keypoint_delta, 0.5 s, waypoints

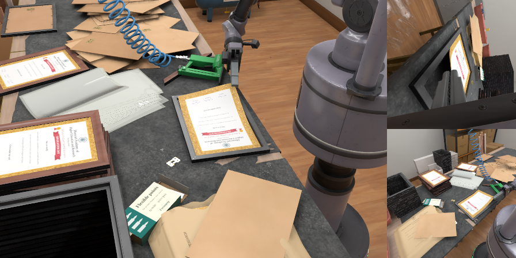R 154 745 1206, -3 36 -93, -1 -93 -36, 2. Camera 802, 1 62 79, 100 -2 0

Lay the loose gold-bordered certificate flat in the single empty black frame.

R500505499500525512500502499
